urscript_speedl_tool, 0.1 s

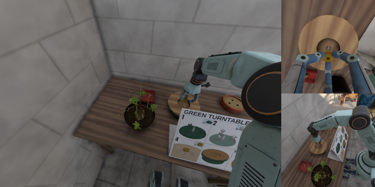R 304 516 406, 0 100 0, -39 0 -92, 23, tips 0 -19 146, 17 10 146, -18 10 146. Base. Camera 644, 0 75 66, 100 0 0

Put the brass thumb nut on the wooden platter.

speedl(in_tool([0.001, 0.005, 0.042, 0.00, 0.00, 0.00]), a=5)
rq_move(239)
set_thumb([0.000, 0.000, 0.000])
set_index([0.000, 0.000, 0.000])
set_middle([0.000, 0.000, 0.000])
set_base([0.000, 0.000, 0.00])
